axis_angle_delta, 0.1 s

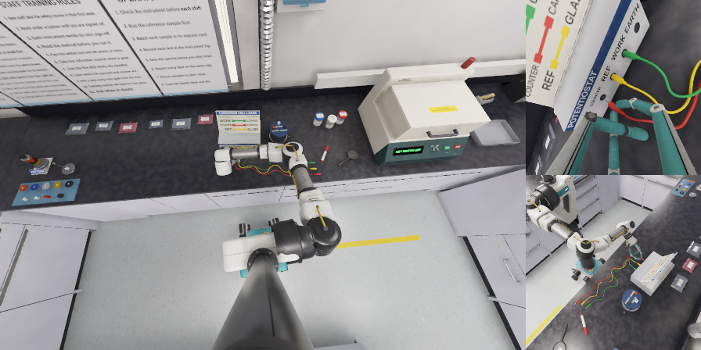R 623 105 57, 67 -10 -74, -71 18 -68, 40, tips 0 54 155, 10 7 199, -11 8 199. Base. Camera 35 -12 1109, 35 -5 -93, -16 -99 0

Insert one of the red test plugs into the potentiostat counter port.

position: 0.1 0.0 0.0; rotation: 0.50 0.38 -0.78 0.6; gripper: 2.5; thumb: 0.0 0.0 0.0; index: -0.9 0.0 -0.3; middle: 0.9 -0.1 -0.3
base: 0.0 0.0 0.0
